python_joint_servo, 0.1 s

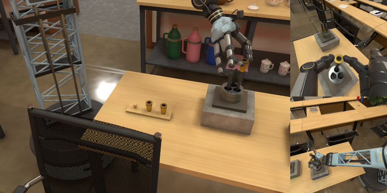R joints -60 67 -41 84 29 -5 111, 912 453 292, 81 5 -58, 8 -100 2, 23, tips 0 -24 175, 30 103 174, 0 22 178, -30 100 175. Torso joints 730. Camera 1477 -340 822, -67 42 -61, 54 84 -1
arm.servo_j([-1.052, 1.175, -0.720, 1.458, 0.508, -0.085, 1.937])
arm.gripper.move(0.023)
arm.move_thumb(0.000, -0.024, 0.175)
arm.move_index(0.030, 0.103, 0.174)
arm.move_middle(0.000, 0.022, 0.178)
arm.move_ring(-0.030, 0.100, 0.175)
torso.move(0.730)

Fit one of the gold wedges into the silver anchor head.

arm.servo_j([-1.053, 1.181, -0.720, 1.457, 0.504, -0.085, 1.931])
arm.gripper.move(0.008)
arm.move_thumb(0.000, -0.010, 0.171)
arm.move_index(0.030, 0.108, 0.170)
arm.move_middle(0.000, 0.001, 0.170)
